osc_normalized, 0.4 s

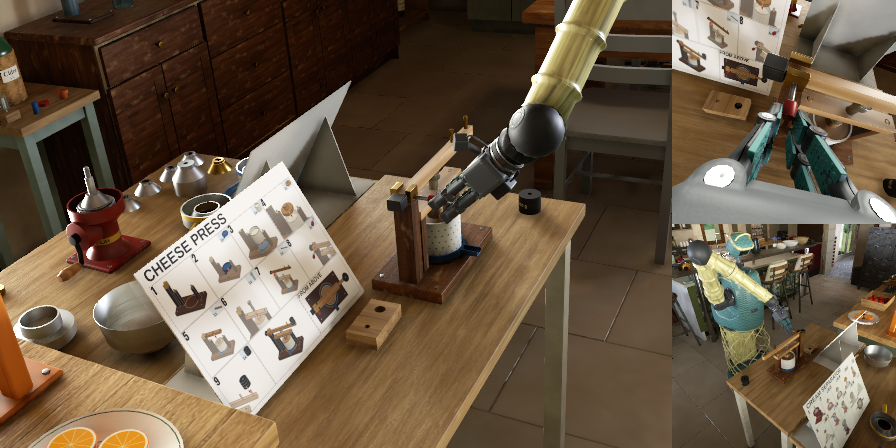R 635 -13 963, 70 8 -71, 12 -99 0, 17. Camera -75 1129 1681, 57 -67 -48, -79 -60 -11

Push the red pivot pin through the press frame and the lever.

[0.093, 0.010, 0.000, 0.000, 0.000, 0.000, 0.86]
